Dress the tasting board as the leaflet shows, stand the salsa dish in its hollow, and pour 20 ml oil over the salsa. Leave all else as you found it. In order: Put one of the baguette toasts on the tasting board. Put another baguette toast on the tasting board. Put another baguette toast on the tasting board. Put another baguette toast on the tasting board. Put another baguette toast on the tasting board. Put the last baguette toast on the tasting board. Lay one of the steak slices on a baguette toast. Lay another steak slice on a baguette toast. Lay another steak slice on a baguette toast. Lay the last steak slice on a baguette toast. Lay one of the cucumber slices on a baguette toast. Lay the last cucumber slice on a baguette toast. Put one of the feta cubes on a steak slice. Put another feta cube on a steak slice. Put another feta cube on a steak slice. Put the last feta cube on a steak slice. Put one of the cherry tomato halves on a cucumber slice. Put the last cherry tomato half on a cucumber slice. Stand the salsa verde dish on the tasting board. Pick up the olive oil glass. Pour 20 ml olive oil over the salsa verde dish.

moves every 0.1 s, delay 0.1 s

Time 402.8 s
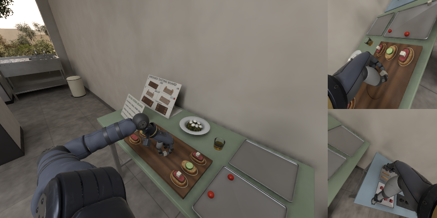C530 R630577252500600500577500563096t515488623i521606624m504606625r487607622l472604602e617551159 L498628369500600500401500483006t515470624i516440626m507456567r490459560l479459554e410593324

L453501543m500499498r500499498l500499498
L452502543500501501500m500499498
L453502543r500499498
L453502542m500500498l500500499e502491510
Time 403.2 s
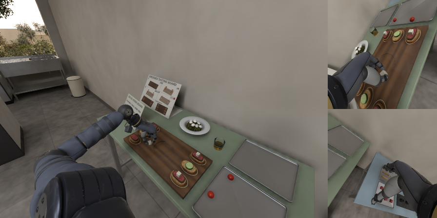C530 R630577252500600500577500563096t515488623i521606624m504606625r487607622l472604602e617551159 L477629388500600500401500485006t515469624i516440626m507455565r490458558l478459552e410593323

L454504542500501501500e504488514
L455507541e508487518
L462507535e508486516
L471506526
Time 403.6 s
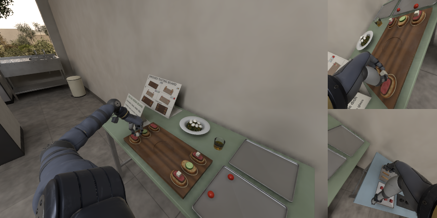C530 R630576252500600500577500563096t515488623i521606624m504606625r487607622l472604602e617551159 L460630404500600499401500486006t515469624i516440626m507455564r490457557l478459552e412589328

L484504515t502493498
L494501505t502495499i501505499m499500501
Lt502496499m499500502r500501501l501501501
L501499499501500500500m500501503r500501502l501501502
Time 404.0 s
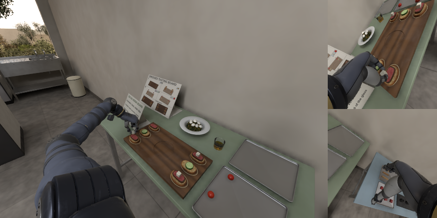C530 R630576252500600500577500563096t515488623i521606624m504606625r487607622l472604602e617551159 L453632409500600499401500486007t516469624i516440626m506455564r490457557l478459552e414585333

Lt500495499
L500501500t500495499m500500502r500500502l500500502
L500502500500496500500
L502504500500491500500
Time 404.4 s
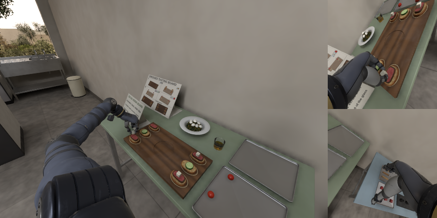C530 R630576252500600500577500563096t515488623i521606624m504606625r487607622l472604602e617551159 L454632409500600500401500485007t515470624i516440626m507456567r490458560l478460554e414586333

L502506500500487500500
L502507500500484500500
L502507500500483500500
L502507500500484500500
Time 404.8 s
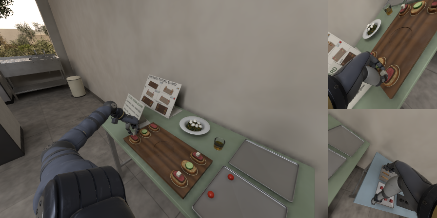C530 R630576252500600500577500563096t515488623i521606624m504606625r487607622l472604602e617551159 L455635409500600500408500461007t515470624i516440626m506456567r490458560l478459555e411590327

L501508500500488500500
L501510500500493500500t501495499i500504499m500500501
L501508499500497500500t500498499i500502499
L500502500t500501500i500499500m500500499
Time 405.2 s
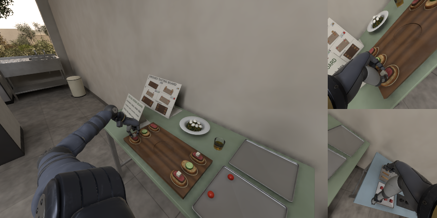C530 R630576252500600500577500563096t515488623i521606624m504606625r487607622l472604602e617551159 L455639409500600499413500450007t515470624i516440626m506456568r490458560l478459555e411592325

Lt500502500i500498500m500500499e498497499
Lt500503500i500497500
Lt500504500i499496500
Lt500508500i499490500m500500502r500500502l500500501
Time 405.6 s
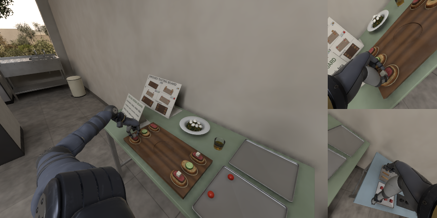C530 R630576252500600500577500563096t515488623i521606624m504606625r487607622l472604602e617551159 L455638409500600500413500450012t515473624i516437626m506456567r490458560l478459555e410592325

Lt500504500i500492500l500500502
Lm500500502
Li500499499m500500502r500500502l500500502
L503492496500499500500m500500502
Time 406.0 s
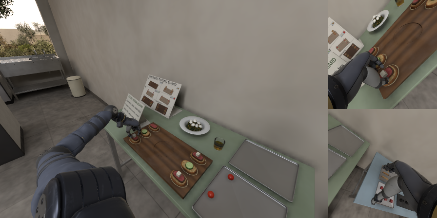C530 R630576252500600500577500563096t515488623i521606624m504606625r487607622l472604602e617551159 L455638409500600500413500450020t515477624i516429626m506456569r490458562l478459556e410592325

L508483491m500500502r499500502l500500502
L521482479500499499500m500500502
L534486464499498499500m500500502r500501501
L542492456498497499500m500500502r500501501l501501501e491506482
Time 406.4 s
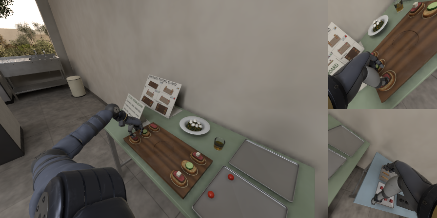C530 R630576252500600500577500563096t515488623i521606624m504606625r487607622l472604602e617551159 L462633403501600500414500449020t515477624i515429625m506456572r490458564l478460558e409592322

L544496454498496498500m500500502e493504485
L544499454498496498500r500501501
L544500454497496498500
L545500455497496497500
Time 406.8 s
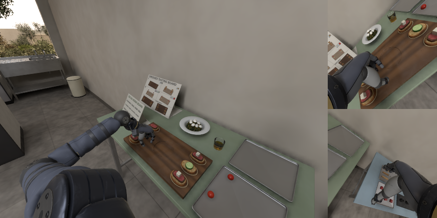C530 R630576252500600500577500563096t515488623i521606624m504606625r487607622l472604602e617551159 L481631382502600497417500444020t515477624i515429625m507456574r490460565l479460559e405595315

L545500455498496497500
L545499454498496498500
L544499454497495498500
L544500454497495497500
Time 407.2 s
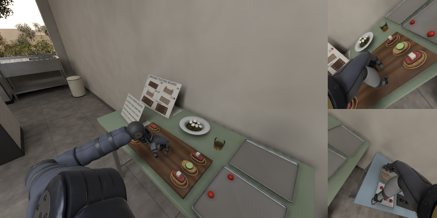C530 R630576252500600500577500563096t515488623i521606624m504606625r487607622l472604602e617551159 L504631359506600494422501438020t515477624i515429625m507456574r490460566l479461559e408598317

L545500454497495497500
L545499454497495497500
L544500455497495497500e540524522
L544501454497495497500e552540511
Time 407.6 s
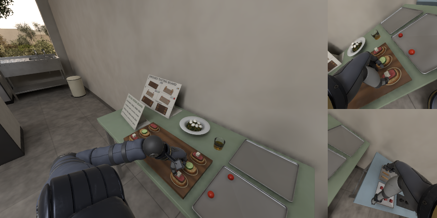C530 R630576252500600500577500563096t515488623i521606624m504606625r487607622l472604602e617551159 L521631342510599491426501433020t515477624i515429625m507456574r490460566l479461559e417601326

L544500453497496498500e563548500
L545499453497496498500e569547492
L545500453497496498500e571541485
L545501453497496498500
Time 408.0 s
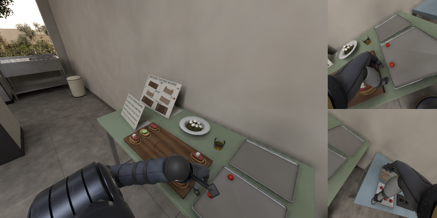C530 R630576252500600500577500563096t515488623i521606624m504606625r487607622l472604602e617551159 L543631319514598488432501427020t515477624i515429625m507456574r490460566l479461559e451624325

L544502454498496498500
L544504454498496498500
L544507454498497498500
L542512455498497498500e545509469
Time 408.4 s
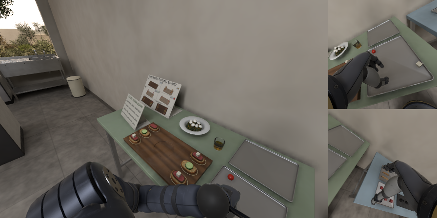C530 R630576252500600500577500563096t515488623i521606624m504606625r487607622l472604602e617551159 L563633298518597486436500423020t515477624i515429625m507456574r490460566l479461559e478634312

L541517457498497498500e537506470
L534517464498497499500e526504473
L525515473499498499500e517502480
L513510485
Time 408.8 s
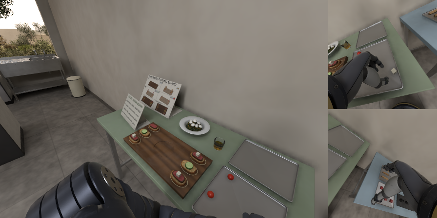C530 R630576252500600500577500563096t515488623i521606624m504606625r487607622l472604602e617551159 L577639284520597485440500420020t515477624i515429625m507456574r490460566l479461559e490635302

L504504495
hold
hold
L507506501499505499500t500499500
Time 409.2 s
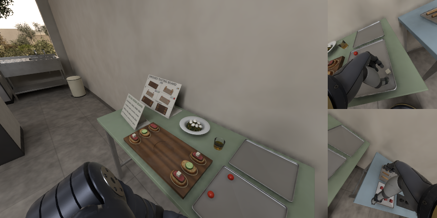C530 R630576252500600500577500563096t515488623i521606624m504606625r487607622l472604602e617551159 L580641281520597485440500420020t515477624i515429625m507456574r490460566l479461559e492635299

L513512501499510499500t500496500i500502500
L510517501500508500500t501492499i501507499m500500497r500500498l500500498
L504518501t500498500i500501500m499500500r500500501l500501500
L501513500t500495499i500505499m500500499r500500499l500500499
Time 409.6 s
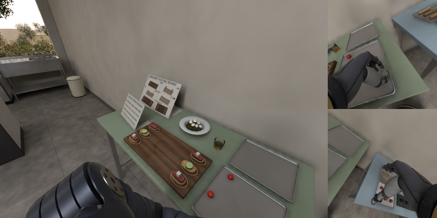C530 R630576252500600500577500563096t515488623i521606624m504606625r487607622l472604602e617551159 L583647281519597482432500427013t516472624i516433625m507456572r490460565l479461558e491635302

L500505500t499498501i499502501m500500502r500500501l500500501
Lr500500501
Lt500497501i500502501
Lt500495500i500505500
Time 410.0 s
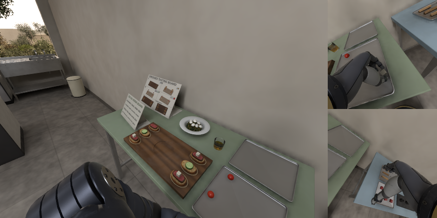C530 R630576252500600500577500563096t515488623i521606624m504606625r487607622l472604602e617551159 L584649281519597482432500427009t515470625i515435626m506456574r490460566l478461559e489635301

Lt500494500i501506500
L500498500t500498499i500503499
L499486500t501494498i501505498m500500499r500500499
L498473504500499500500t501491497i501508497m500500497r500500497l501500497
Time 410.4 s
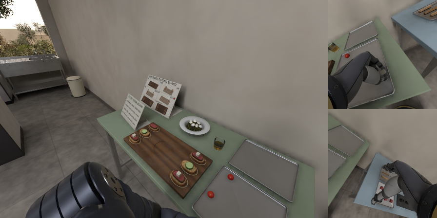C530 R630576252500600500577500563096t515488623i521606624m504606625r487607622l472604602e617551159 L584648281519597482432500426006t515468625i515437626m506456574r490460566l478461559e490635302

L489466518500496500500e507495510
L479465532500493500500m500500497r500500497e498494517
L471475544500491500500m500500497r500500497l501499498e485496521
L466487551500490500500m500500497l501499498e473498523
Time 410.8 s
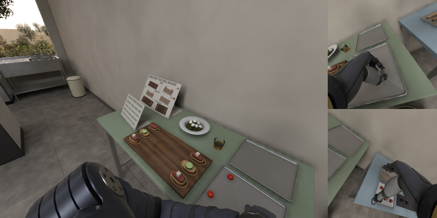C530 R630576252500600500577500563096t515488623i521606624m504606625r487607622l472604602e617551159 L577634291521596484438500422004t515466624i515438625m507456571r490460563l479461556e491634306

L464495554500490501500m500500497r500500497l500500498e465498522
L465499554500489501500m500500497r500500497l500500498e462496520
L465501553500488500500e460494518
L465500553500488500500m500500497r500499498l500499498
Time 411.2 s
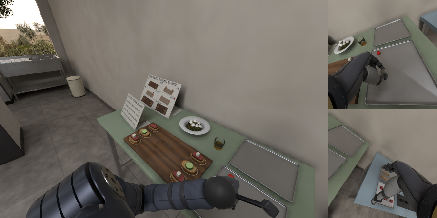C530 R630576252500600500577500563096t515488623i521606624m504606625r487607622l472604602e617551159 L562632315523596487452500412004t515466624i515438625m507456567r490460559l479460554e477632315

L465500554500487501500
L465500553501487500500
L465501553501487500500m500499499r500499499l500499499
L466501553500487501500e468487509
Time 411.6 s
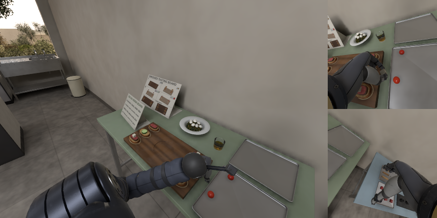C530 R630576252500600500577500563096t515488623i521606624m504606625r487607622l472604602e617551159 L544632342526596492472500404004t515466624i515438625m507456564r490459558l478459552e456628321

L466500553500486501500e471487509
L465500554501486500500t502492498r499499499e474488506
L465501553501486500500e477490504
L465500553500486500500e482490504
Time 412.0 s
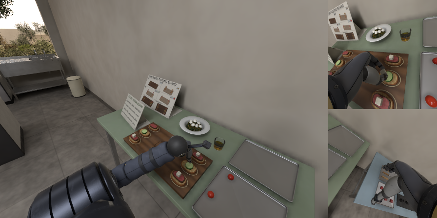C530 R630576252500600500577500563096t515488623i521606624m504606625r487607622l472604602e617551159 L531632363526596497490500401005t515466624i515438625m507455564r490458557l478458551e446624324

L465500553500486500500e486490505
L466500553501487501500
L466501553501487501500
L466500553500487500500
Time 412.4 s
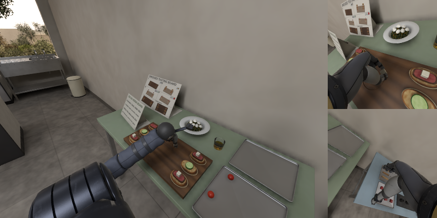C530 R630576252500600500577500563096t515488623i521606624m504606625r487607622l472604602e617551159 L514632389526597503513499401004t515466624i515438625m507455564r490458557l478458551e439618327

L466500553500488500500
L465500553501488501500e499488513
L466500553501489501500e500486515
L466500553501489500500e504486516
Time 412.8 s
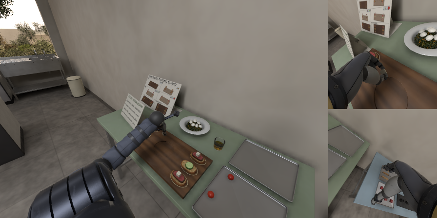C530 R630576252500600500577500563096t515488623i521606624m504606625r487607622l472604602e617551159 L500632410525597506528499404004t515466624i515438625m507455564r490458557l478458551e439615330

L467500553501490500500
L468500551501491501500
L474501541501493501500
L482500529501495500500
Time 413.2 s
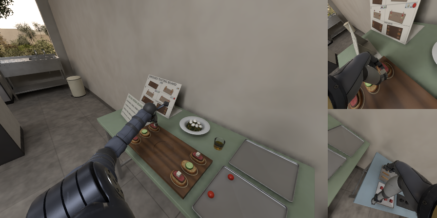C530 R630576252500600500577500563096t515488623i521606624m504606625r487607622l472604602e617551159 L485632433524597510542499409004t515466624i515438625m507455564r490458557l478458551e442608338

L491500515
hold
hold
hold
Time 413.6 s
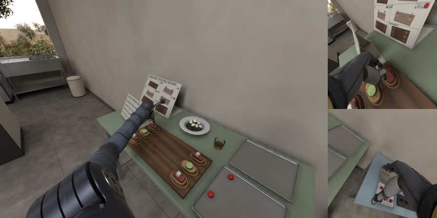C530 R630576252500600500577500563096t515488623i521606624m504606625r487607622l472604602e617551159 L482632439524596511544499410004t515466624i515438625m507455564r490458557l478458551e444606341

L500500500
hold
L501502500500498500500
L502505500500494500500
L503508500500491501500
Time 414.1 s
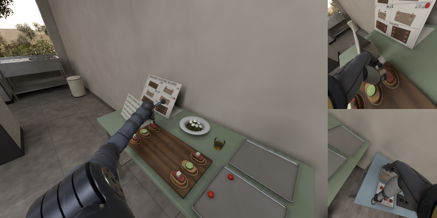C530 R630576252500600500577500563096t515488623i521606624m504606625r487607622l472604602e617551159 L482633439523596512548499412004t515466624i515438625m507455564r490458557l478458551e445606341

L503510500500489501500
L502510500500491500500
L501510500
L500507499500499500500t500496499i500504499
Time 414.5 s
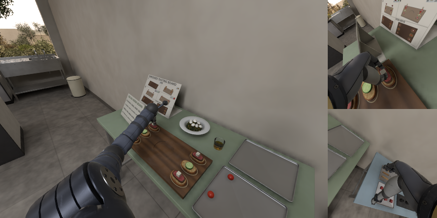C530 R630576252500600500577500563096t515488623i521606624m504606625r487607622l472604602e617551159 L483637439521597515558499419004t515466624i515438625m507455564r490458557l478458551e449608341

Lt499500500i500501500
Lt500502500i500498500
Lt500503500i500497500
Lt501503500i500496500
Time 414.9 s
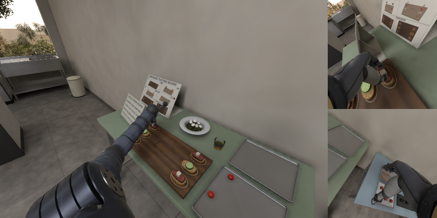C530 R630576252500600500577500563096t515488623i521606624m504606625r487607622l472604602e617551159 L483638439521597515558500419007t515468625i515436625m507455564r490458557l478458551e449608341

Lt501507500i500494500m500500502r500500502l500501501
Lt500506500i500497500m500502504r500500504
Lm500500506r500501503l501503504
Lm499500506r500502506l501502506
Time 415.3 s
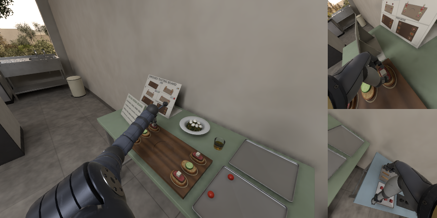C530 R630576252500600500577500563096t515488623i521606624m504606625r487607622l472604602e617551159 L483638439521597515558500419016t515474625i515431625m507456567r490458559l478459552e449608341

L501493499m499500506r500501505
L504480497m500501504r500501505
L515474487500503500500m500500502l500500502
L531477472500507501500m500500501e499502498
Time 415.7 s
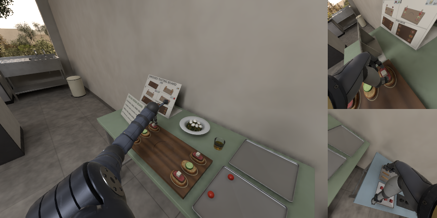C530 R630576252500600500577500563096t515488623i521606624m504606625r487607622l472604602e617551159 L486631436522597515557500418016t515475625i515431625m506456573r490460566l478461558e449608341

L543484461499509502500t500506500i500494500e502506496
L548492457499510502500m500500501e507510494
L549498456499511501500e510511494
L549500456499512501500
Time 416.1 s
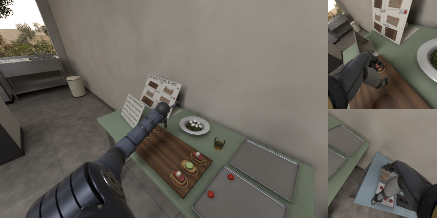C530 R630576252500600500577500563096t515488623i521606624m504606625r487607622l472604602e617551159 L506627418521597511544501410024t515480625i515426625m506456574r490460566l478461559e451611339

L549500456499513501500
L550500456499513502500
L550500456499513502500
L549500457499513501500
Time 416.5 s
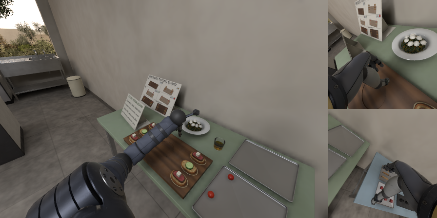C530 R630576252500600500577500563096t515488623i521606624m504606625r487607622l472604602e617551159 L528627399519598507526502403025t515481625i515425625m506456574r490460566l478461559e460616337

L549500457499514501500e525505498
L549500457499514502500
L549500457499513502500
L549502456499513502500
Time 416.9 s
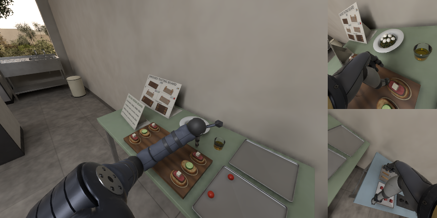C530 R630576252500600500577500563096t515488623i521606624m504606625r487607622l472604602e617551159 L549627379517598502506501400025t515481625i515425625m506456574r490460566l478461559e473618335

L548506457499513501500
L547511457499512501500e531504489
L546517458500511501500e530504487
L544523461500510501500e528505483
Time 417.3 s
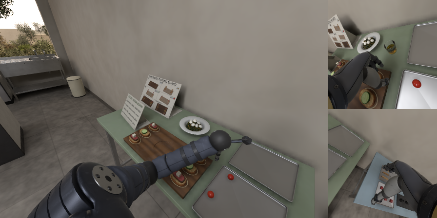C530 R630576252500600500577500563096t515488623i521606624m504606625r487607622l472604602e617551159 L570632360515599498487500401025t515481625i515425625m506456574r490460566l478461559e487620330

L538525467500508501500e523506483
L528522475500506500500e516505486
L516515484499504500500e508503491
L505507494
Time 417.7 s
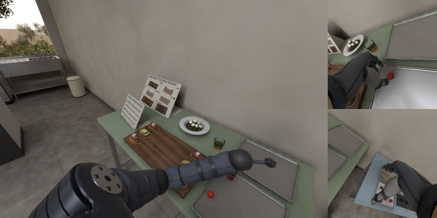C530 R630576252500600500577500563096t515488623i521606624m504606625r487607622l472604602e617551159 L583641349513599497478500402025t515481625i515425625m506456574r490460566l478461559e495622324

hold
L499500501
hold
hold
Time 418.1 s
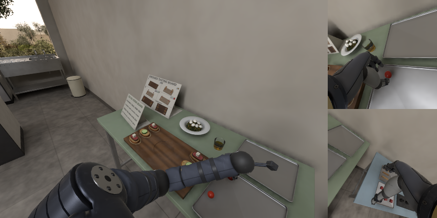C530 R630576252500600500577500563096t515488623i521606624m504606625r487607622l472604602e617551159 L583642349513599496478499403025t515481625i515425625m506456574r490460566l478461559e495623324

L500507500
L500515500
L500518500501500500500
L500516500t500494500i500504500
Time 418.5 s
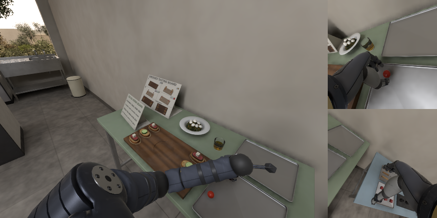C530 R630576252500600500577500563096t515488623i521606624m504606625r487607622l472604602e617551159 L583646349513599496478500403025t515481625i515425625m506456574r490460566l478461559e494623323

L499510499t500493500i500505500
L500504500
Lt500495500i500505500
L500500500t500496500i500505500
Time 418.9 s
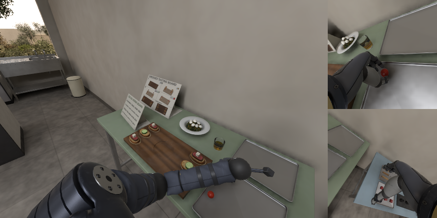C530 R630576252500600500577500563096t515488623i521606624m504606625r487607622l472604602e617551159 L583650349513599497478500403016t515475625i516430625m506456574r490460566l478461559e493625322

Lt500495500i500505500
Lt500495500i500505500
L500498500t500497499i500504499
L499487500t500494498i500507498m500500497r500500497l501499498
L498473501
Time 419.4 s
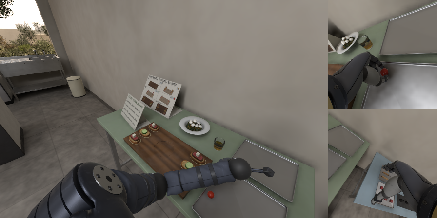C530 R630576252500600500577500563096t515488623i521606624m504606625r487607622l472604602e617551159 L583649349513599497478500403011t515471625i515433626m506456574r490460566l478461559e494624322

L488462508t501491498i501508498m500500497l501499497
L475458516m500500497r500500497e489490520
L462466525i501508498m500500497l500500498e474491523
L453480532t500491498i501509498m500500497r500500497l500500498
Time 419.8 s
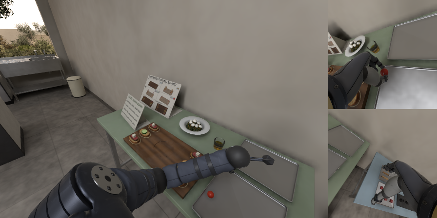C530 R630577252500600500577500563096t515488623i521606624m504606625r487607622l472604602e617551159 L578634352514599497478501403010t515471624i515434625m506456571r490460563l479460556e492621328

L448491534499501500500m500500497r500500497l500500498
L448497534m500500497l500499498
L448499534
L448500535m500500497r500499498l500499498
